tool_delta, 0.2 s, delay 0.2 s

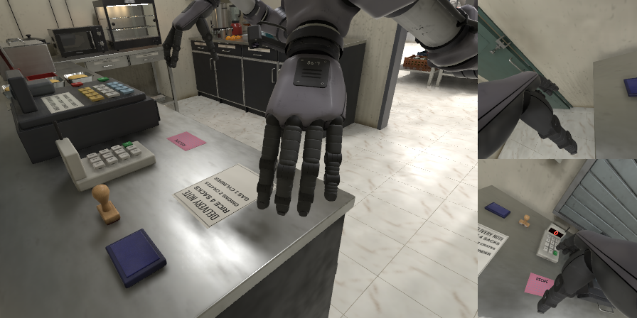R -124 117 753, 0 100 0, -89 0 -45, 96, tips 15 -12 123, 26 105 124, 5 106 125, -16 106 122, -40 102 103. L 42 184 286, -8 100 -4, 29 6 96, 96, tips 15 12 123, 26 -105 124, 5 -106 125, -16 -106 122, -40 -102 103. Base. Camera 1229, -3 49 87, 100 6 0

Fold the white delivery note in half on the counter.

R500500500 L500500500500500500470t563426478i504468479m500465488r498484494l498491494 B500500500
